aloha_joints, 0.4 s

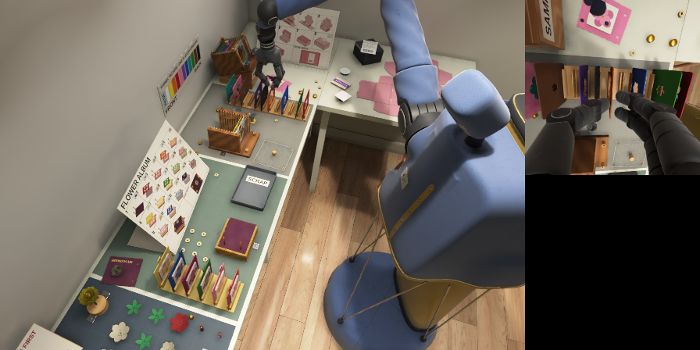R joints -10 124 -6 106 -68 31 -49, 543 -703 143, -9 4 -99, -94 33 10, 8, tips 0 -16 176, 15 14 178, -15 15 178. Torso joints 547. Base. Camera 626 655 1204, -2 -62 -78, -100 3 1
[-0.176, 2.157, -0.110, 1.845, -1.188, 0.534, -0.863, 0.05, 0.000, -0.016, 0.176, 0.015, 0.014, 0.178, -0.015, 0.015, 0.178, 0.547, 0.000, 0.000, 0.000]

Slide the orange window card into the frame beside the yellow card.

[-0.175, 2.156, -0.120, 1.845, -1.187, 0.526, -0.868, 0.05, 0.000, -0.015, 0.176, 0.015, 0.013, 0.178, -0.015, 0.014, 0.178, 0.547, 0.000, 0.000, 0.000]
